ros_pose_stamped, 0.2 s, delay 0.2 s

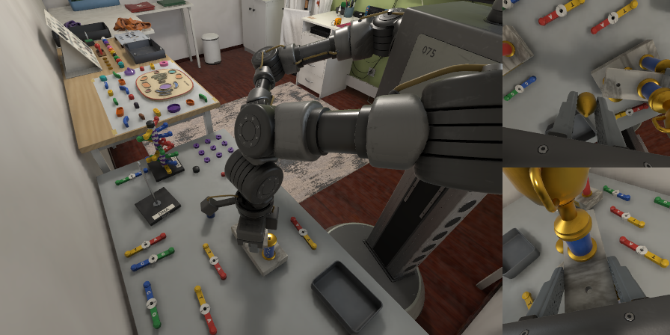R 555 -33 149, 28 77 -58, 94 -35 0, 56. L 606 108 229, 0 0 -100, -46 -89 0, 24. Camera 687 383 727, -20 -69 -69, -95 30 -3
right_pose: {position: {x: 0.5548, y: -0.0327, z: 0.1493}, orientation: {x: -0.728, y: -0.508, z: -0.377, w: 0.263}}
right_gripper: {position: 0.0556}
left_pose: {position: {x: 0.6063, y: 0.1085, z: 0.2286}, orientation: {x: 0.971, y: -0.239, z: 0.000, w: 0.001}}
left_gripper: {position: 0.0237}

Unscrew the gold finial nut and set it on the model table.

right_pose: {position: {x: 0.5457, y: -0.0282, z: 0.1497}, orientation: {x: -0.793, y: -0.395, z: -0.414, w: 0.209}}
right_gripper: {position: 0.0402}
left_pose: {position: {x: 0.6206, y: 0.1488, z: 0.1760}, orientation: {x: 0.939, y: -0.345, z: 0.001, w: 0.001}}
left_gripper: {position: 0.0098}
